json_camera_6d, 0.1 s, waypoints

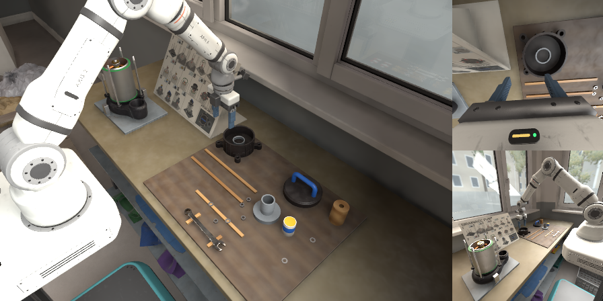R -9 -109 1114, 0 72 69, 65 52 -55, 72. Base. Camera 809, -1 -73 -68
{"arm": {"position": [-0.009, -0.109, 1.114], "rotation": [0.761, -0.448, 0.468, 0.648, 0.525, -0.552], "gripper": 0.072}, "base": [0.000, 0.000, 0.000]}

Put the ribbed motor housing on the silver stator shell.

{"arm": {"position": [0.038, -0.084, 1.119], "rotation": [0.746, -0.459, 0.483, 0.666, 0.512, -0.542], "gripper": 0.072}, "base": [0.000, 0.000, 0.000]}
